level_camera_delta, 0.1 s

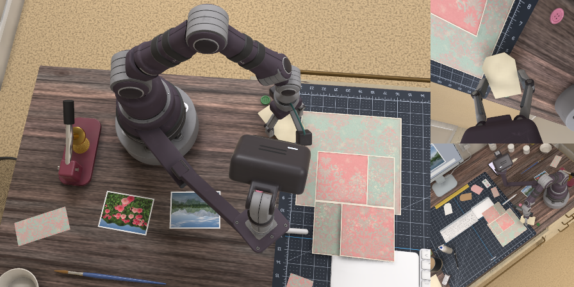R 54 990 386, 0 100 0, -83 0 -56, 59. Camera 1035, -8 94 33, 100 9 0

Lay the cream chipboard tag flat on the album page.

R512499498500489500497
